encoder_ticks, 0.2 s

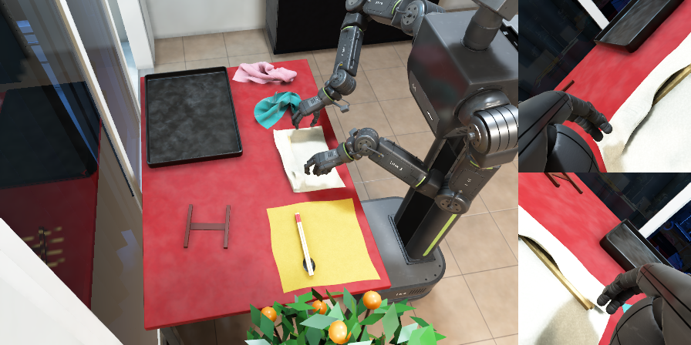R joints 26 70 -78 129 -10 -55 88, 371 -234 53, 15 1 -99, 99 9 15, 46, tips 13 10 104, 20 68 105, 6 68 105, -8 34 56, -18 33 50. L joints -11 -1 -42 115 -33 -67 33, 376 -24 56, 16 -2 -99, -98 12 -16, 46, tips 13 -10 104, 20 -69 106, 5 -69 105, -8 -34 55, -18 -33 50. Torso joints 760. Base. Camera 705 749 1161, -10 -58 -81, -99 16 1
2339,2847,1159,3521,1932,1421,3047,46,13,10,104,20,68,105,6,68,105,-8,34,56,-18,33,50,1920,2038,1573,3361,1672,1281,2424,46,13,-10,104,20,-69,106,5,-69,105,-8,-34,55,-18,-33,50,760,0,0,2048

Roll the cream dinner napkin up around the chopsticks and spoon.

2346,2866,1140,3526,1976,1467,2988,46,13,10,104,20,69,105,5,68,105,-8,34,56,-18,33,50,1918,2080,1569,3393,1761,1261,2362,46,13,-10,104,19,-69,106,5,-69,105,-8,-33,55,-18,-33,50,760,0,0,2048
